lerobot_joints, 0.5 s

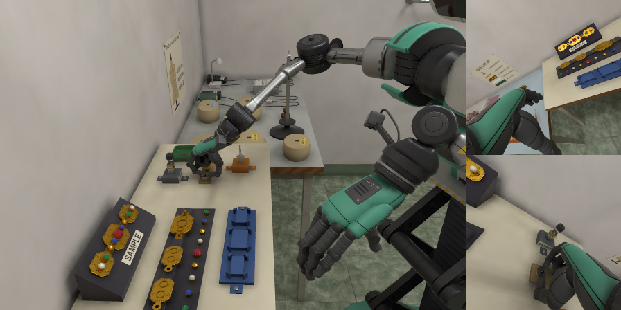R joints 96 64 -106 98 -135 62 -95, 578 -365 833, 2 -2 -100, 84 -55 3, 10, tips 18 29 107, 18 63 108, 7 44 66, -10 41 59, -22 40 54. L joints 57 55 -38 133 50 -98 55, 457 180 993, 0 0 -100, -100 0 0, 96, tips 15 12 123, 21 -106 124, 4 -106 125, -12 -107 122, -28 -104 102. Torso joints 227. Base. Camera 696 551 1388, -19 -86 -47, -97 24 -5
{"right_j1.pos": 95.9, "right_j2.pos": 63.6, "right_j3.pos": -106.5, "right_j4.pos": 97.7, "right_j5.pos": -134.8, "right_j6.pos": 62.4, "right_j7.pos": -95.2, "right_grip.pos": 10, "right_thumb_x.pos": 17.7, "right_thumb_y.pos": 28.9, "right_thumb_z.pos": 106.8, "right_index_x.pos": 17.9, "right_index_y.pos": 63.3, "right_index_z.pos": 108.0, "right_middle_x.pos": 6.6, "right_middle_y.pos": 43.7, "right_middle_z.pos": 66.4, "right_ring_x.pos": -10.3, "right_ring_y.pos": 41.4, "right_ring_z.pos": 59.1, "right_little_x.pos": -21.8, "right_little_y.pos": 40.5, "right_little_z.pos": 53.7, "left_j1.pos": 57.4, "left_j2.pos": 55.4, "left_j3.pos": -37.8, "left_j4.pos": 132.6, "left_j5.pos": 50.5, "left_j6.pos": -97.7, "left_j7.pos": 55.2, "left_grip.pos": 100, "left_thumb_x.pos": 15.1, "left_thumb_y.pos": 12.0, "left_thumb_z.pos": 123.1, "left_index_x.pos": 21.1, "left_index_y.pos": -105.7, "left_index_z.pos": 124.2, "left_middle_x.pos": 4.0, "left_middle_y.pos": -106.2, "left_middle_z.pos": 125.3, "left_ring_x.pos": -12.5, "left_ring_y.pos": -106.9, "left_ring_z.pos": 121.5, "left_little_x.pos": -28.1, "left_little_y.pos": -104.4, "left_little_z.pos": 102.2, "t1.pos": 227.2, "forward.pos": 0.0, "left.pos": 0.0, "turn_left.pos": 0.0}

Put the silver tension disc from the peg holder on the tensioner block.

{"right_j1.pos": 100.6, "right_j2.pos": 69.8, "right_j3.pos": -103.7, "right_j4.pos": 105.1, "right_j5.pos": -131.4, "right_j6.pos": 68.0, "right_j7.pos": -99.6, "right_grip.pos": 0, "right_thumb_x.pos": 17.2, "right_thumb_y.pos": 31.0, "right_thumb_z.pos": 105.3, "right_index_x.pos": 18.7, "right_index_y.pos": 58.9, "right_index_z.pos": 106.1, "right_middle_x.pos": 6.5, "right_middle_y.pos": 43.7, "right_middle_z.pos": 66.9, "right_ring_x.pos": -10.5, "right_ring_y.pos": 41.6, "right_ring_z.pos": 59.0, "right_little_x.pos": -21.3, "right_little_y.pos": 40.5, "right_little_z.pos": 54.3, "left_j1.pos": 57.4, "left_j2.pos": 55.4, "left_j3.pos": -37.8, "left_j4.pos": 132.6, "left_j5.pos": 50.5, "left_j6.pos": -97.8, "left_j7.pos": 55.2, "left_grip.pos": 100, "left_thumb_x.pos": 15.1, "left_thumb_y.pos": 12.0, "left_thumb_z.pos": 123.1, "left_index_x.pos": 21.1, "left_index_y.pos": -105.7, "left_index_z.pos": 124.2, "left_middle_x.pos": 4.0, "left_middle_y.pos": -106.2, "left_middle_z.pos": 125.3, "left_ring_x.pos": -12.5, "left_ring_y.pos": -106.9, "left_ring_z.pos": 121.5, "left_little_x.pos": -28.1, "left_little_y.pos": -104.4, "left_little_z.pos": 102.2, "t1.pos": 227.2, "forward.pos": 0.0, "left.pos": -0.1, "turn_left.pos": 0.0}
